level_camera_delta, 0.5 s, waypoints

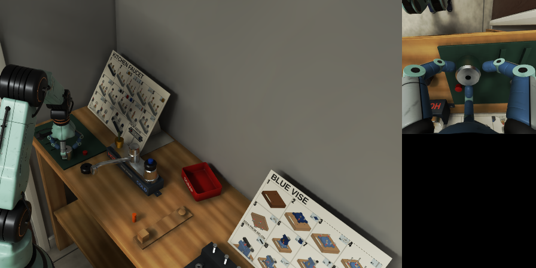R -424 1089 1152, 0 100 0, -17 0 99, 54, tips 0 -35 137, 31 18 136, -30 17 136. Base. Camera 1125, 7 63 77, 99 -11 0

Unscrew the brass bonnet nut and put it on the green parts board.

R533397504499546500501t500500500i500500501m499501501 B500500500
